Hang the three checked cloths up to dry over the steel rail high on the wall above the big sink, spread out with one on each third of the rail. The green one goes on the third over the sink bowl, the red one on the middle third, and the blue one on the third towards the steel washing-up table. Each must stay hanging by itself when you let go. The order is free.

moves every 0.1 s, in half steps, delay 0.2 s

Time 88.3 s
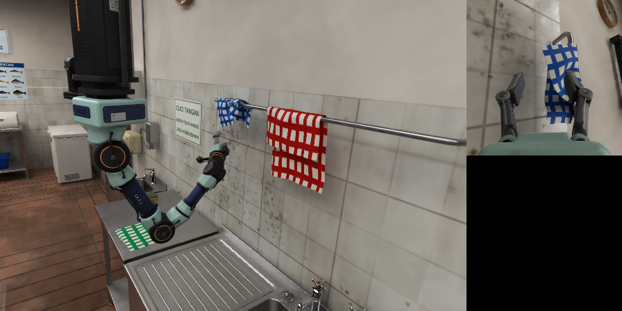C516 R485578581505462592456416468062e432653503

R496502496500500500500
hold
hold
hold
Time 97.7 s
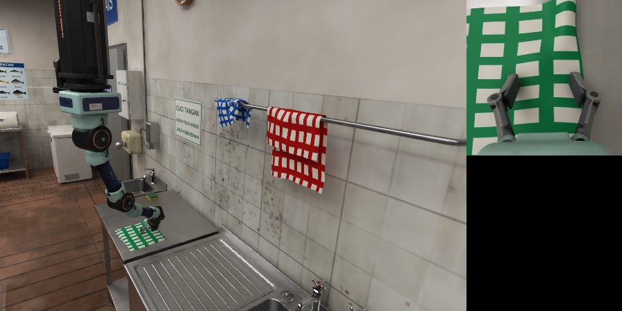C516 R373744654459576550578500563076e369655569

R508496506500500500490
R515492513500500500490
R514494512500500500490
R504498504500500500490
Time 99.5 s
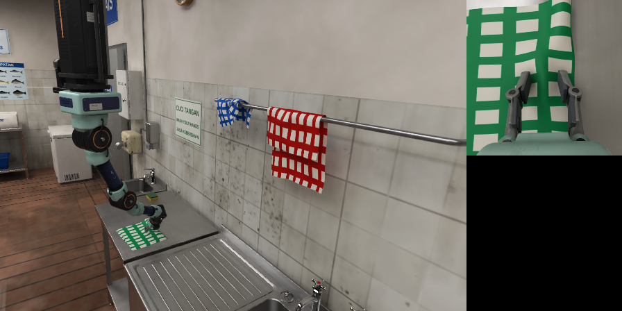C516 R376743656460577550578499563041e371654571

hold
hold
hold
R499502499499500501490
R500498500499500501490
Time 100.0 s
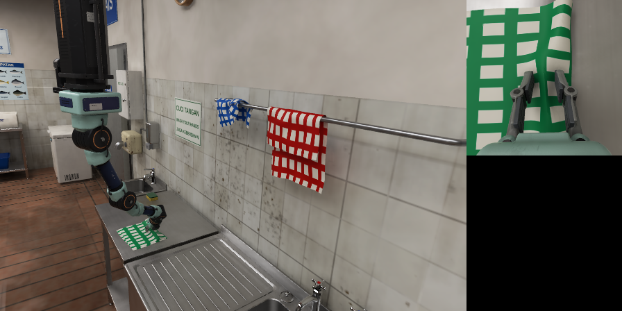C516 R376743656460576550578499563033e370654571

R500498500499500501490
hold
hold
hold
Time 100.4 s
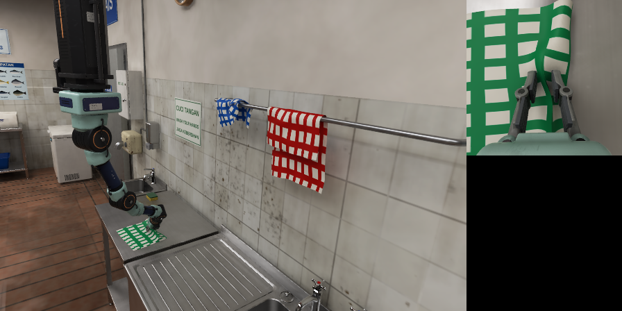C516 R376743656460576550578500563018e371654571

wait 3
R499500499
R500500497
hold
hold
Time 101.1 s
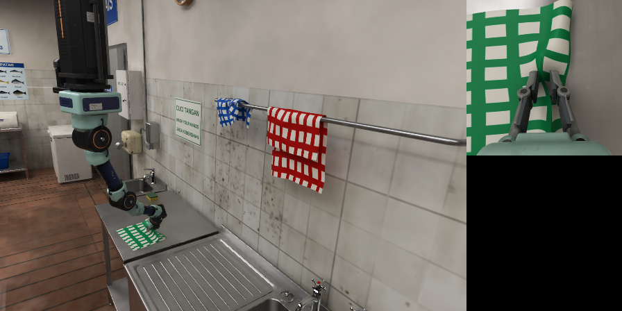C516 R376743656459577550578500563018e370654571

hold
R501500501500500500491
R504500502500500500491
R504498502500500500491
R501498501500500500495
hold
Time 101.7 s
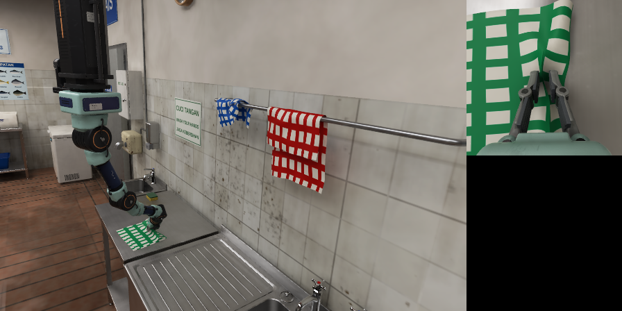C516 R376743656459576550578500563007e371654571

hold
hold
hold
R500482500
R500462500
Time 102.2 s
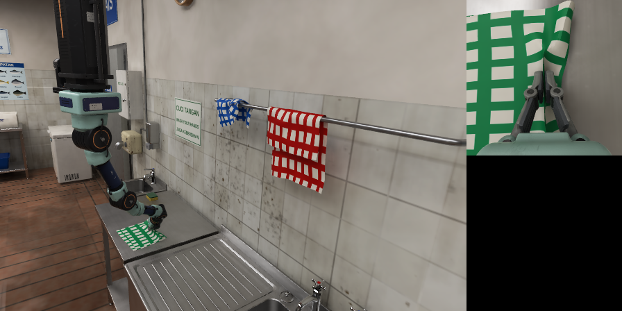C516 R376742656459576550578500563003e371654571

R501440499
R503426500501500499500
R506414500503500497500
R510408499504500496500
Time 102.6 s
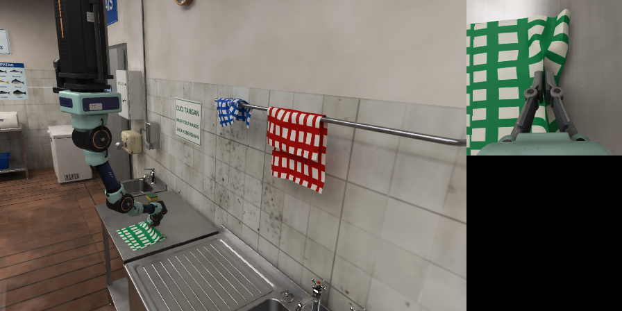C516 R377733656460577550578500563003e367657564

R518404499507500490500
R526402498510500488500
R530398499512500486500
R534394498513502485500
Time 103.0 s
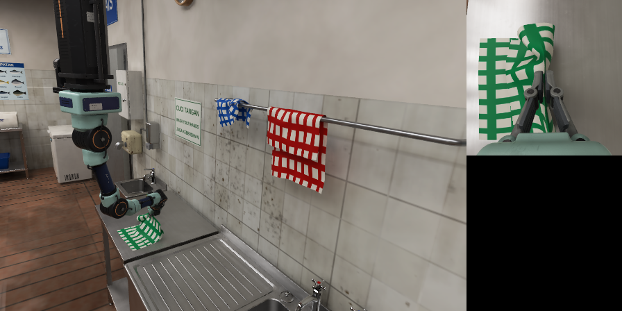C516 R379714655465577553578493562003e364659557

R534394498513502485500
R534398498513502485500
R535396499515500483500
R533398496513500482500
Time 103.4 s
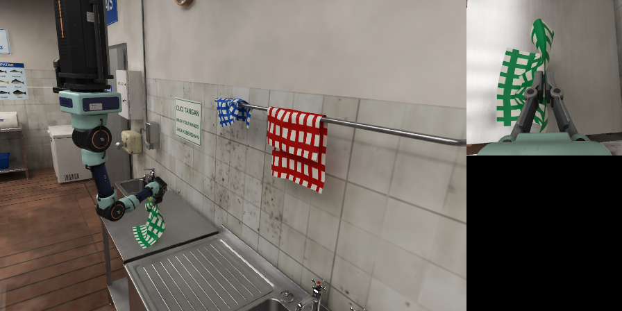C516 R386692655474575561577479560003e363659554

R534394498513502482500
R534394498513502485500
R534396498513502485500
R535396497513502482500
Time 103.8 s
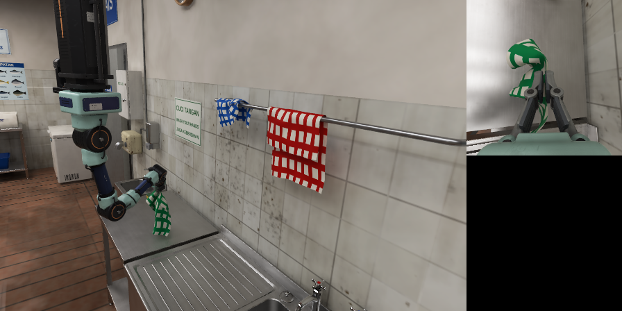C516 R393670654484572568574463556003e365659556

R537392498513502482500
R534396498513500482500
R530412499512500486500
R521434499509500489500
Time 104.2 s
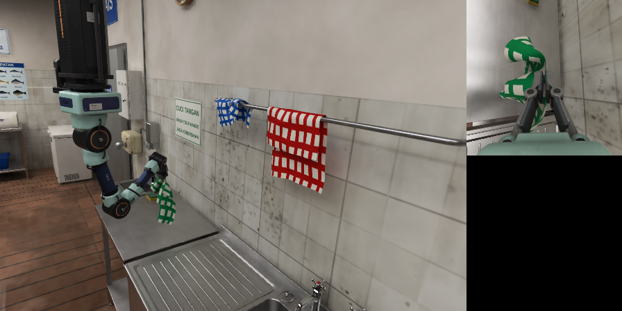C516 R400649653493567574570450551003e370657562

R511466500
R504488499
hold
hold
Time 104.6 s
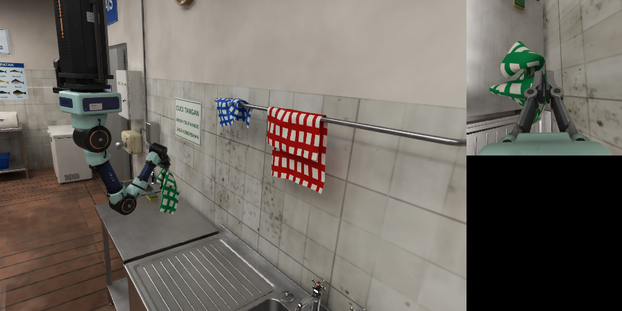C516 R404637653498563578566443549003e373656565

hold
hold
hold
hold
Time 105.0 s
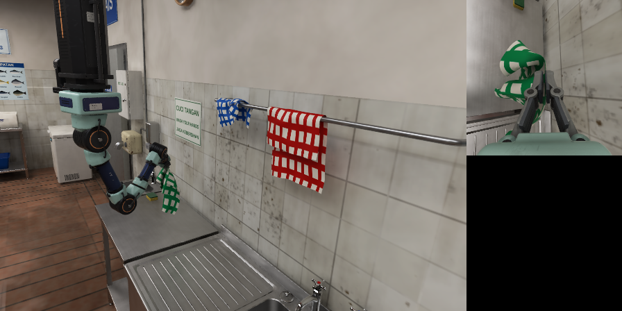C516 R404637653498563578566443548003e373656565

hold
hold
hold
hold
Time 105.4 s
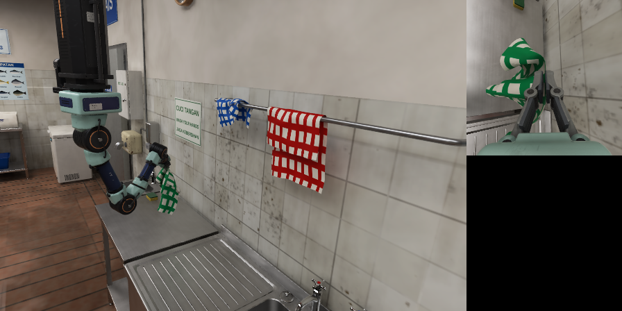C516 R404637653498563578566443548003e373656565

hold
hold
hold
hold
